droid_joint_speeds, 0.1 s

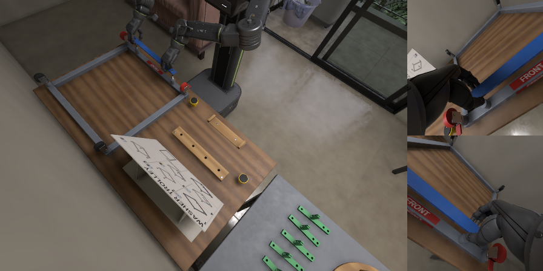R joints 95 50 -111 115 47 -62 80, 535 -180 913, 0 0 -100, 100 -1 0, 21, tips 12 21 104, 20 55 105, 5 55 106, -9 36 47, -18 35 43. L joints 93 32 -107 109 48 -70 89, 539 71 913, 0 1 -100, -100 1 0, 21, tips 12 -21 105, 19 -55 105, 6 -55 105, -8 -36 47, -19 -35 43. Torso joints 707. Base. Camera 1012 676 1671, -38 -26 -89, -69 72 8

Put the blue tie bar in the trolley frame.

[-0.05, 0.00, 0.01, 0.00, -0.05, 0.00, 0.03, 0.92, 0.000, 0.000, 0.000, 0.000, 0.000, 0.000, 0.000, 0.000, 0.000, 0.000, 0.000, 0.000, 0.000, 0.000, 0.000, -0.06, -0.01, 0.02, 0.00, -0.10, -0.05, 0.13, 0.92, 0.000, 0.000, 0.000, 0.000, 0.000, 0.000, 0.000, 0.000, 0.000, 0.000, 0.000, 0.000, 0.000, 0.000, 0.000, 0.000, 0.000, 0.000, 0.00]
